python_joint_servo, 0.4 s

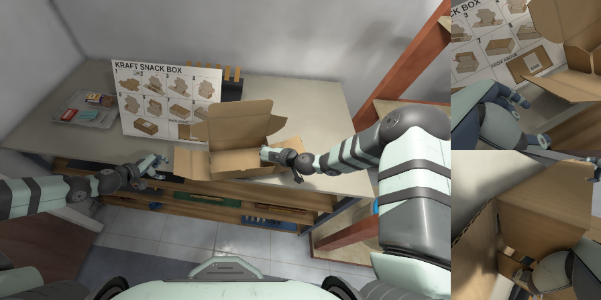R joints 103 23 6 97 -43 20 -141, 564 -161 35, 81 -5 -59, 1 100 -7, 0, tips 10 32 104, 15 39 103, 5 38 53, -9 36 47. L joints 102 66 31 115 -12 14 -63, 471 222 49, 12 -47 -87, -98 11 -19, 28, tips 13 -11 104, 13 -67 106, 6 -36 62, -8 -33 55. Torso joints 746. Base. Head 0 55. Camera 124 2 669, 57 0 -82, 0 -100 0
right.servo_j([1.797, 0.402, 0.111, 1.699, -0.754, 0.354, -2.457])
right.gripper.move(0.000)
right.move_thumb(0.010, 0.032, 0.104)
right.move_index(0.015, 0.039, 0.103)
right.move_middle(0.005, 0.038, 0.053)
right.move_ring(-0.009, 0.036, 0.047)
left.servo_j([1.782, 1.151, 0.545, 2.000, -0.215, 0.237, -1.101])
left.gripper.move(0.028)
left.move_thumb(0.013, -0.011, 0.104)
left.move_index(0.013, -0.067, 0.106)
left.move_middle(0.006, -0.036, 0.062)
left.move_ring(-0.008, -0.033, 0.055)
torso.move(0.746)
base.move(0.000, 0.000, 0.000)
head.move(-0.002, 0.962)

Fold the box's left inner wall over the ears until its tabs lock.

right.servo_j([1.784, 0.398, 0.112, 1.684, -0.748, 0.346, -2.451])
right.move_thumb(0.022, 0.064, 0.086)
right.move_index(0.021, 0.015, 0.086)
right.move_middle(0.005, 0.038, 0.054)
left.servo_j([1.701, 1.068, 0.568, 1.933, -0.375, 0.099, -1.179])
left.move_thumb(0.013, -0.012, 0.105)
left.move_ring(-0.009, -0.033, 0.055)
